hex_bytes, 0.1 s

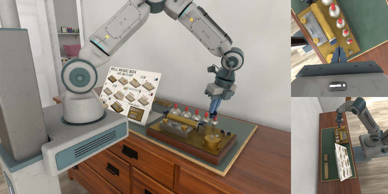R 283 285 706, -11 96 26, 91 -1 40, 4. Base. Camera 462, 0 31 95, 100 0 0

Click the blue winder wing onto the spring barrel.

7897827FE844809703FF3800800800
